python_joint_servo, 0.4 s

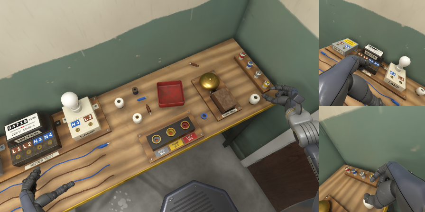R joints -11 -41 35 123 -2 -30 92, 352 -397 112, 76 17 -63, 22 -98 1, 19, tips 14 23 124, 15 70 125, 6 43 75, -10 40 66, -21 39 60. L joints -58 -8 117 110 61 -78 12, 400 401 171, 56 -60 -57, -73 -69 0, 96, tips 15 12 123, 21 -106 124, 4 -106 125, -13 -107 122, -28 -104 102. Torso joints 680. Base. Camera 169 142 854, 39 -17 -90, -45 -89 -2
right.servo_j([-0.185, -0.717, 0.608, 2.144, -0.029, -0.524, 1.597])
right.gripper.move(0.019)
right.move_thumb(0.014, 0.023, 0.124)
right.move_index(0.015, 0.070, 0.125)
right.move_middle(0.006, 0.043, 0.075)
right.move_ring(-0.010, 0.040, 0.066)
right.move_little(-0.021, 0.039, 0.060)
left.servo_j([-1.004, -0.145, 2.048, 1.915, 1.057, -1.355, 0.211])
left.gripper.move(0.096)
left.move_thumb(0.015, 0.012, 0.123)
left.move_index(0.021, -0.106, 0.124)
left.move_middle(0.004, -0.106, 0.125)
left.move_ring(-0.013, -0.107, 0.122)
left.move_little(-0.028, -0.104, 0.102)
torso.move(0.680)
base.move(0.000, 0.000, 0.000)

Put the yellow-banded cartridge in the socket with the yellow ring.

right.servo_j([-0.049, -0.527, 0.605, 1.946, -0.168, -0.460, 1.690])
right.move_index(0.015, 0.071, 0.125)
left.servo_j([-1.003, -0.143, 2.048, 1.913, 1.057, -1.355, 0.207])
